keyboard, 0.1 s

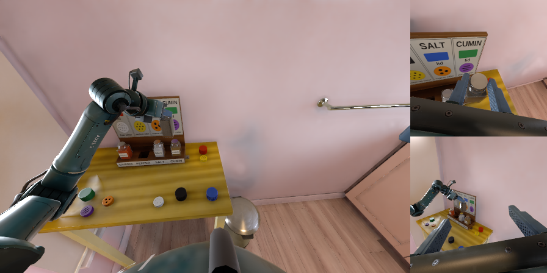R 281 76 159, -67 7 74, 70 -28 66, 110. L -152 243 449, 27 60 75, 94 0 -33, 36. Base. Camera 1443, 0 62 79, 100 0 0

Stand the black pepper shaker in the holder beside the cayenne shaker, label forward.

L> a6 r2 w3 q4 x36
